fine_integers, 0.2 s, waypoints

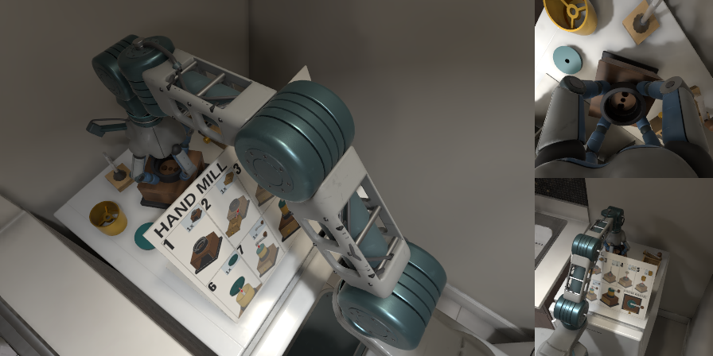R 695 -33 97, 0 0 -100, -1 -100 0, 64, tips 0 -43 157, 41 0 157, 0 41 157, -42 0 157. Base. Camera 335 161 696, 25 -42 -87, -82 -57 5
69471,-3342,9696,31385,-194,-50,6445,0,-4292,15671,4120,0,15718,0,4052,15708,-4223,0,15748,0,0,0

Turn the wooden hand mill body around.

69374,-3507,10082,31279,2542,-47,4940,0,-1932,14809,655,0,14125,0,680,14203,-536,0,14110,0,0,5
